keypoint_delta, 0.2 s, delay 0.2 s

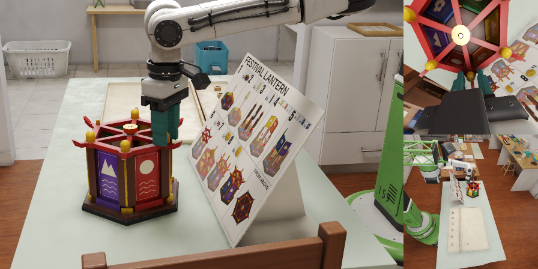R -62 392 907, 0 100 0, 48 0 88, 31. Base. Camera 557, 1 39 92, 100 -2 0

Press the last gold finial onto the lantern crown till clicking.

R498452526 B500500500
